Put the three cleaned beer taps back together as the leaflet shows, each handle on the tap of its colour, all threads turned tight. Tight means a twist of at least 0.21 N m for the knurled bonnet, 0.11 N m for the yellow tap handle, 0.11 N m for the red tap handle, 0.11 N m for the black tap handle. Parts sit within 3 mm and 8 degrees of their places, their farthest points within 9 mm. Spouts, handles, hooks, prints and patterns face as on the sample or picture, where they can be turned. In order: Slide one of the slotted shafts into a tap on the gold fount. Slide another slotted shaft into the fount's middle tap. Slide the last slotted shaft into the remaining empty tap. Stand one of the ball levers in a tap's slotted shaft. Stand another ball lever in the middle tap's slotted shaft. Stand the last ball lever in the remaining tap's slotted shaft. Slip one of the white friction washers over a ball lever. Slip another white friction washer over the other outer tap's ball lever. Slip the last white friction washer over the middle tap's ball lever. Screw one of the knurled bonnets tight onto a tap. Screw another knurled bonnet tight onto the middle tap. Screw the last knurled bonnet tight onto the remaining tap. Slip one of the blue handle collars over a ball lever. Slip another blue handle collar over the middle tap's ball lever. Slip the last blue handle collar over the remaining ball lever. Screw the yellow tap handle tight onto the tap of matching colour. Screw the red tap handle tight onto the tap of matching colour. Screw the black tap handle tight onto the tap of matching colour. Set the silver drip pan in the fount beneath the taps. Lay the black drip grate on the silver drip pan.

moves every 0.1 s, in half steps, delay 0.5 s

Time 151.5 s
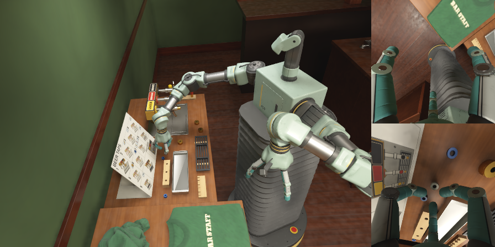C540 R442791533498600498599502484029t500478633i519511632m480511632e490701578 L559689393500600500402500521142t500582647i571459647m429459647e617655364

R502528502
R502516500
hold
hold
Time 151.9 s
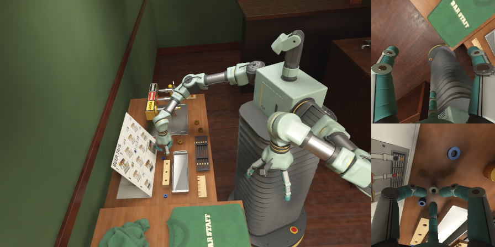C540 R443797533498600498599502484029t500478633i519511632m480511632e491704576 L559689393500600500402500521142t500582647i571459647m429459647e617655364

Rt500504500i497499501m503498500
Rt500505500i496498501m504498500
Rt500505500
R502500502t500504500i496498501m504498500
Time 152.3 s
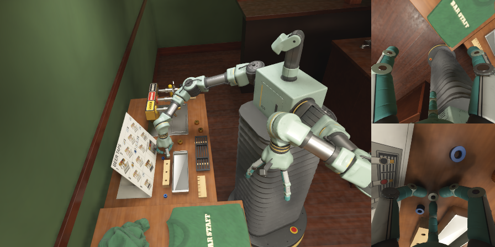C540 R443801533498600498599502484029t500478633i519511632m480511632e491707574 L559689393500600500402500521142t500582647i571459647m429459647e617655364

Rt500503500i496498501m504498500
Rt500503500m504498500
Rt500500499i499500499m501499499
Rt500502498i497498498m503498497
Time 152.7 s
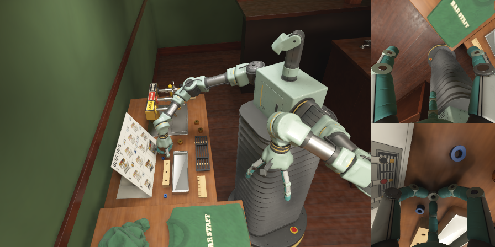C540 R443801533498600498599502484022t500482632i517509632m483510632e491707574 L559689393500600500402500521142t500582647i571459647m429459647e617655364

Rt500504497i494497496m506496496
Rt500504497m506497496
hold
Ri494497497
hold
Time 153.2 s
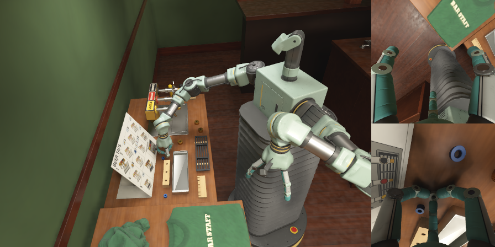C540 R443801533498600498599502484017t500484633i515508632m485508632e491707574 L559689393500600500402500521142t500582647i571459647m429459647e617655364

hold
R502478502
R502454502
R500416508
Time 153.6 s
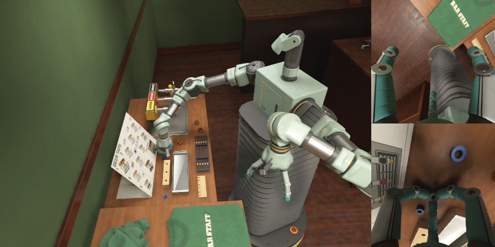C540 R443802533498600498599502484015t500485631i514508631m486508631e491707574 L558689393500600500402500521142t500582647i571459647m429459647e617655364

R500390518
R497372534
R497364548
R496366562
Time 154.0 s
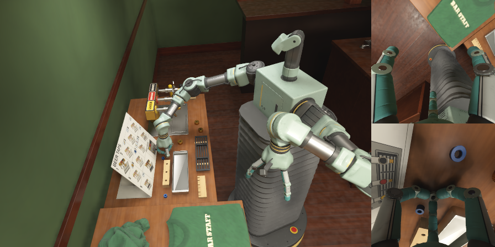C540 R443801533498600498599502484015t500485631i514508631m486508631e491706575 L558689393500600500402500521142t500582647i571459647m429459647e617655364

R496370576500500498500
R498378588
R501386598
R505396608
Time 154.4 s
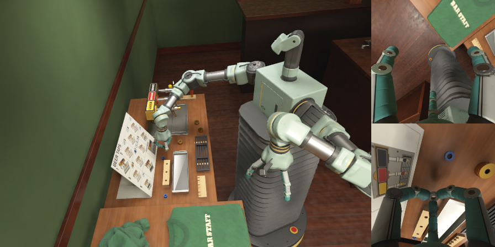C540 R442786535497600498599502484015t500485631i514508631m486508631e490697581 L558689393500600500402500521142t500582647i571459647m429459647e617655364

R505404616502500498500
R509412622
R511418626
R516426632
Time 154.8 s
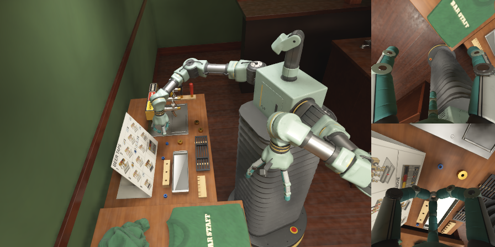C540 R441765546497600498599502484015t500485631i514508631m486508631e493685593 L559689393500600500402500521142t500582647i571459647m429459647e617655364

R518434634t500503499i494496496m506498496
R522442637
R524448639
R526456641502500498500
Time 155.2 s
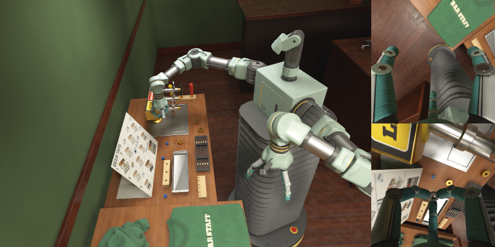C540 R441749564498600498599502484015t500485631i514508631m486508631e500677605 L559688393500600500402500521142t500582647i571459647m429459647e617655364

R530462641
R532470641
R536476643
R538484643
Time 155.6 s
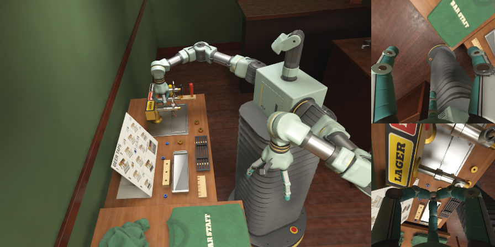C540 R443738586498600498599501484015t500485632i514507631m486508631e509673615 L558688393500600500402500521142t500582647i571459647m429459647e617655364

R542490641
R540498629
R537504611502500498500
R530512583
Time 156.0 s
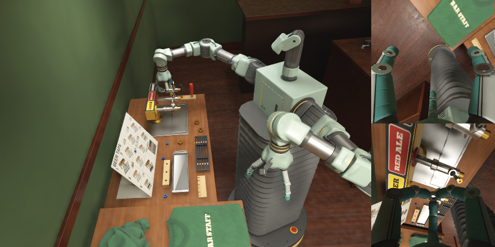C540 R447732609499600499599501484015t500484632i514507631m486508631e517672623 L558688393500600500402500521142t500582647i571459647m429459647e617655364

R522514555
R513512530
R508504514
hold
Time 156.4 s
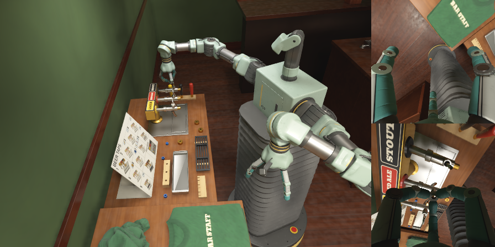C540 R453731635499600499599501484015t500484632i514507631m486508631e524674629 L558688393500600500402500521142t500582647i571459647m429459647e617655364

R504496500
hold
hold
hold
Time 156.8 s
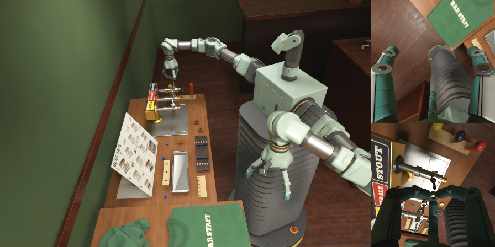C540 R456733644500600499599500485015t500484632i514507631m486508631e525674629 L558688393500600500402500521142t500582647i571459647m429459647e617655364

hold
Rm505497497
R504496496
hold
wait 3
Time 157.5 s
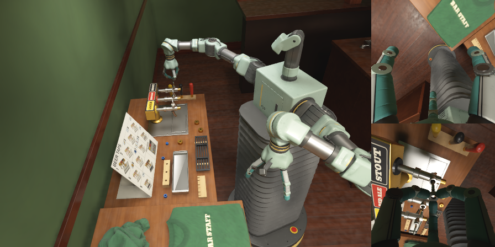C540 R456733644500600499599500484015t500484632i514507631m486508631e525674629 L558688393500600500402500521142t500582647i571459647m429459647e617655364

R504510498
R504526498
R504532498
R502530498
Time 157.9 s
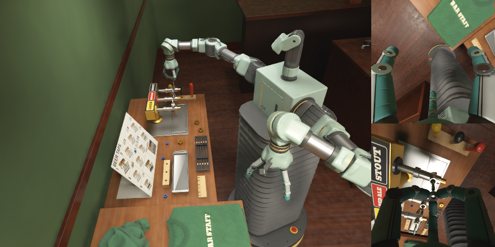C540 R456733644500600500599500484015t500484632i514507631m486508631e525675630 L558688393500600500402500521142t500582647i571459647m429459647e617655364

R502530498
R502534498
R502542500
R502544500502500502500
R502540498
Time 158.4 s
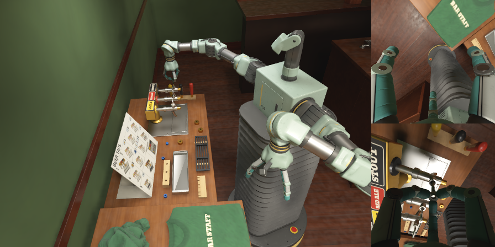C540 R456737644500600499599500484015t500484632i514507631m486508631e525675630 L558688393500600500402500521142t500582647i571459647m429459647e617655364

R502532498
R504520500
hold
hold
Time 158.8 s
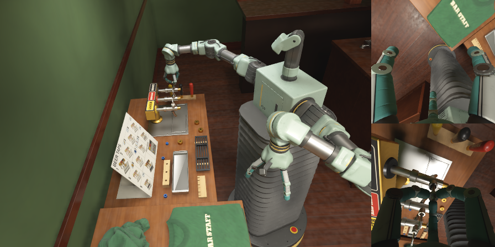C540 R456743644500600500599500484015t500484632i514507631m486508631e525677629 L558688393500600500402500521142t500582647i571459647m429459647e617655364

hold
hold
hold
hold
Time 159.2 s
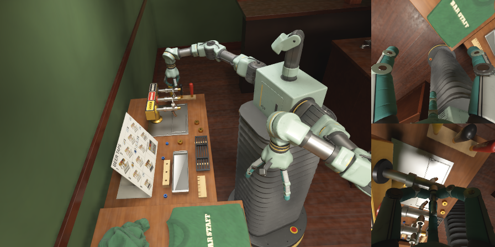C540 R456749644500600500599500484015t500484632i514507631m486508631e524679629 L558688393500600500402500521142t500582647i571459647m429459647e617655364

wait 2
Rt500502499i497498498m503499499
Rt500501500i499500500m501500500
Rt500498500i501501500m499501500
Rt500497500i502501500m497501500
Rt500495500i503502500m496502500
Ri503502500
Rt500497500
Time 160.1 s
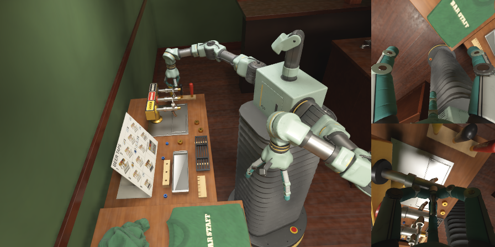C540 R456750644499600500599501484016t500484632i514507631m486508632e525679629 L558688393500600500402500521142t500582647i571459647m429459647e617655364

Rm498501500
Rt500498501i501501501
Rm499501501
Ri501501501
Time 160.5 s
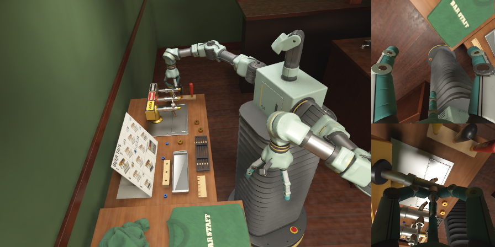C540 R456750644499600500599501484022t500481632i517509632m483509632e525679629 L558688393500600500402500521142t500582647i571459647m429459647e617655364

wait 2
R502472498
R502446498
R502422498e502476498
R508412496e504472502
R522408481
R541408465
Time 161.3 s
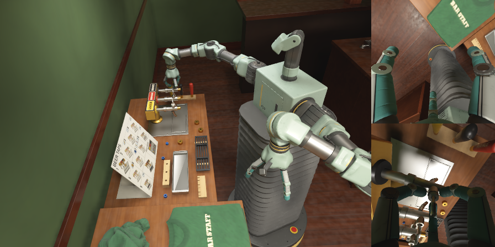C540 R456749644500600500599500484029t500477633i519511633m481511633e525679629 L558688393500600500402500521142t500582647i571459647m429459647e617655364

R553412453
R555420450
R547436457
R535452467
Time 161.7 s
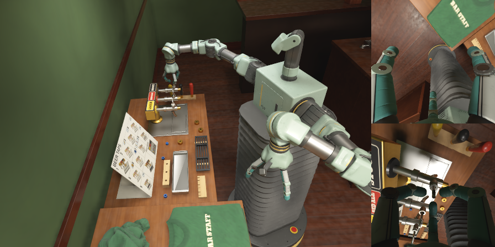C540 R456738644499600500599501485029t500477633i519511633m481511633e526676630 L558688393500600500402500521142t500582647i571459647m429459647e617655364

R521470479
hold
hold
hold
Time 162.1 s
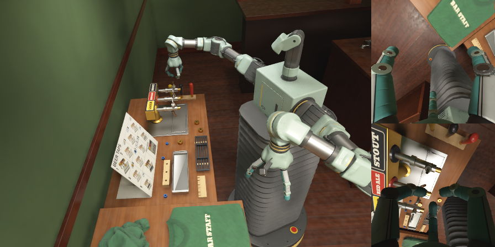C540 R464725637499600501599501485029t500477633i519511633m481511633e533676634 L559688393500600500402500521142t500582647i571459647m429459647e617655364

hold
B500499503
B500496511
B500492523
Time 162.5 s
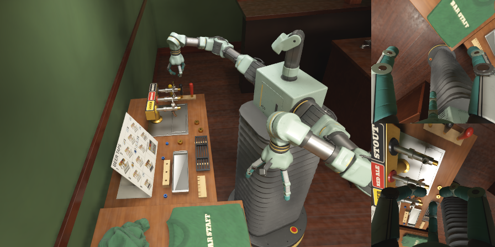C540 R467720634499600501599501484029t500477633i519511633m481511633e536677636 L558688393500600500402500521142t500582647i571459647m429459647e617655364

B501488536
B501484548
B502480557
B502477565
B502475571
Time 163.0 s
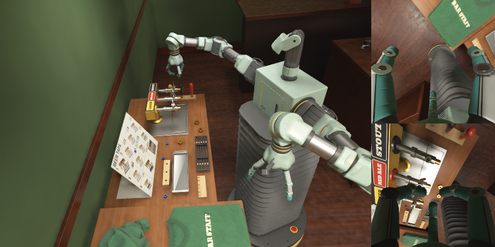C540 R464720632499600501599501487029t500477633i519511633m481511633e534677636 L561689393500600500402500519142t500582647i571459647m429459647e618655364

B502474576
B503473578
B503474578
B503474575
